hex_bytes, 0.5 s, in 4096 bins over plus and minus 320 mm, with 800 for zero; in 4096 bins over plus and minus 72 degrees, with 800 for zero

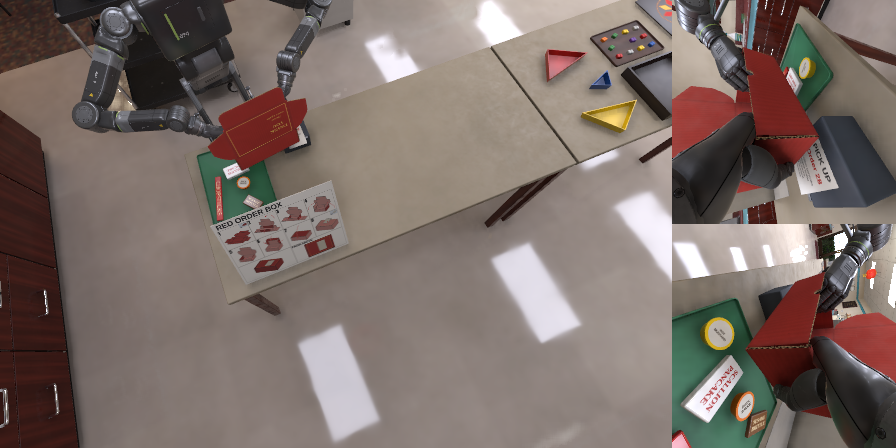R -448 1179 750, 32 80 -51, 85 0 53, 4, tips 14 37 124, 21 56 124, 4 56 124, -12 57 121, -27 57 109. L -241 1179 888, 33 79 -51, 84 1 55, 5, tips 13 -35 124, 21 -55 125, 5 -56 125, -13 -57 122, -28 -57 109. Base. Camera 1309, -3 94 35, 100 3 0

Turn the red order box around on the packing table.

7FD805805800800800FFF8008008008008008008008008008008008008008008007FE805806800800800FFF8008008008008008007F98047FC8017FE7FE8078058009C4B27795
